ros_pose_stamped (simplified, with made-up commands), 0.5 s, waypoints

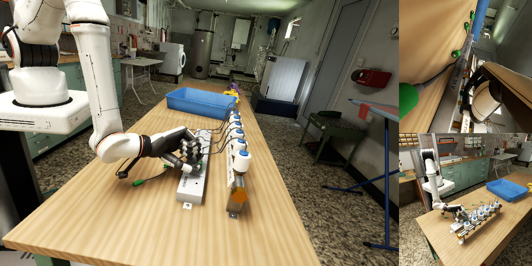R 633 -180 56, 90 -24 -37, 31 94 13, 0, tips 22 52 154, 26 80 156, 9 65 88, -15 61 79, -32 59 72. Base. Camera 538 -714 421, 12 90 -42, 99 -7 12
pose: {position: {x: 0.6333, y: -0.1796, z: 0.0560}, orientation: {x: 0.166, y: 0.812, z: -0.033, w: 0.559}}
gripper: {position: 0.0000}
thumb: {thumb_x: 0.0218, thumb_y: 0.0523, thumb_z: 0.1537}
index: {index_x: 0.0259, index_y: 0.0795, index_z: 0.1563}
middle: {middle_x: 0.0093, middle_y: 0.0646, middle_z: 0.0884}
ring: {ring_x: -0.0148, ring_y: 0.0609, ring_z: 0.0790}
little: {little_x: -0.0316, little_y: 0.0593, little_z: 0.0720}
base: {forward: 0.0000, left: 0.0000, turn_left: 0.000}

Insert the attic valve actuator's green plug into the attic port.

pose: {position: {x: 0.6330, y: -0.1797, z: 0.0475}, orientation: {x: 0.163, y: 0.813, z: -0.038, w: 0.557}}
gripper: {position: 0.0002}
thumb: {thumb_x: 0.0279, thumb_y: 0.0769, thumb_z: 0.1402}
index: {index_x: 0.0315, index_y: 0.0544, index_z: 0.1404}
middle: {middle_x: 0.0093, middle_y: 0.0646, middle_z: 0.0885}
ring: {ring_x: -0.0151, ring_y: 0.0609, ring_z: 0.0787}
little: {little_x: -0.0308, little_y: 0.0592, little_z: 0.0722}
base: {forward: 0.0001, left: 0.0000, turn_left: 0.000}
